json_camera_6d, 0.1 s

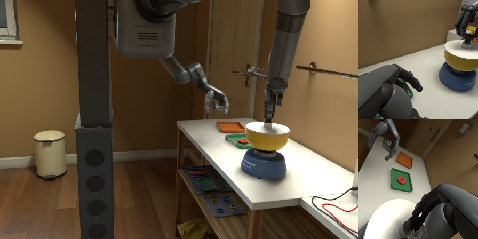R 323 -22 1164, -2 97 25, 26 -24 93, 24, tips 16 26 123, 25 67 125, 6 66 124, -13 40 61. L 161 -30 1398, -6 95 -31, -99 -9 -8, 33, tips 17 -12 124, 27 -81 125, 6 -44 75, -13 -40 67. Base. Camera 1248, 3 -97 -25
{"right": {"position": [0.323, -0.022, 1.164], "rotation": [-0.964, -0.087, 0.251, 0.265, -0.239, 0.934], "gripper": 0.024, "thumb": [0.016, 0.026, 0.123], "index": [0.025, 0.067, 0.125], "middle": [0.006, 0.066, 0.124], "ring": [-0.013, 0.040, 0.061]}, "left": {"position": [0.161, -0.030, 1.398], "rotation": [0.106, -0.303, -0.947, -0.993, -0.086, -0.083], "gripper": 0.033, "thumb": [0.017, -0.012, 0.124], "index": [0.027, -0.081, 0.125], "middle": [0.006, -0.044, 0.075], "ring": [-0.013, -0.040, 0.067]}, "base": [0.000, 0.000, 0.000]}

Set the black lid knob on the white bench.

{"right": {"position": [0.325, -0.024, 1.165], "rotation": [-0.973, 0.034, -0.227, -0.228, -0.255, 0.940], "gripper": 0.010, "thumb": [0.019, 0.050, 0.115], "index": [0.024, 0.054, 0.121], "middle": [0.006, 0.057, 0.120], "ring": [-0.013, 0.040, 0.060]}, "left": {"position": [0.161, -0.030, 1.399], "rotation": [0.106, -0.304, -0.947, -0.993, -0.087, -0.083], "gripper": 0.033, "thumb": [0.017, -0.012, 0.124], "index": [0.026, -0.080, 0.125], "middle": [0.006, -0.043, 0.075], "ring": [-0.013, -0.040, 0.067]}, "base": [0.000, 0.000, 0.000]}
